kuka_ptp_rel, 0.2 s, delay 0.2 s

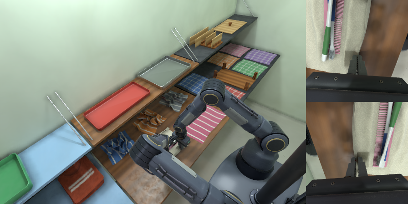R joints -33 63 -23 100 5 28 -73, 438 -53 24, -4 0 -100, 100 0 -4, 6. L joints 1 59 16 101 -56 41 -33, 449 95 25, -4 0 -100, -100 0 4, 2. Torso joints 518. Base. Camera 80 439 1013, 55 -47 -69, -71 -69 -10

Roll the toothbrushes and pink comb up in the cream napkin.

R: PTP_REL {A1 0.77, A2 -0.06, A3 0.24, A4 -2.93, A5 -0.13, A6 4.72, A7 -0.31}
R: GRIP(1.9)
L: PTP_REL {A1 0.75, A2 0.19, A3 1.47, A4 -2.48, A5 2.50, A6 3.61, A7 -2.95}
L: GRIP(1.2)
